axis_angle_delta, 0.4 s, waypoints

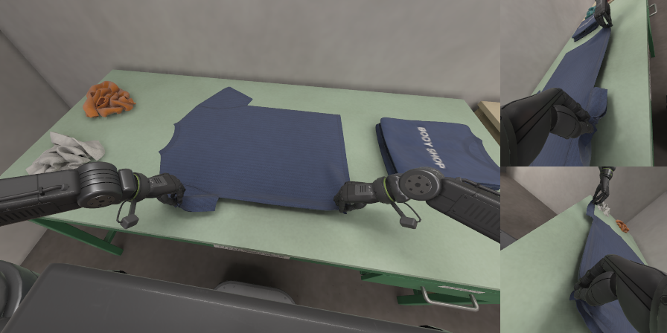R 397 -220 841, 0 0 -100, 18 98 0, 0, tips 13 33 105, 19 42 106, 3 43 105, -11 38 102, -24 40 92. L 332 248 878, 0 0 -100, -75 67 0, 0, tips 13 -33 105, 19 -45 106, 4 -45 106, -11 -38 102, -23 -39 92. Base. Head 9 54. Camera 124 11 1380, 58 9 -81, 15 -99 0

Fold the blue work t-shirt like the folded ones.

right position: -2.1 0.1 2.0; rotation: 0.35 0.93 0.05 0.2; gripper: 0.0; thumb: 0.6 3.9 -2.5; index: -0.4 -2.4 -1.3; middle: 0.2 -1.1 -0.6; ring: 0.0 0.0 0.1; little: 0.0 0.0 0.0
left position: 1.8 0.0 5.3; rotation: 0.03 -0.06 -1.00 2.5; thumb: 0.6 -4.1 -2.7; index: -0.3 2.5 -1.4; middle: 0.0 1.3 -0.7; ring: 0.0 0.1 -0.1; little: 0.0 0.0 0.0
base: 0.0 0.0 0.0
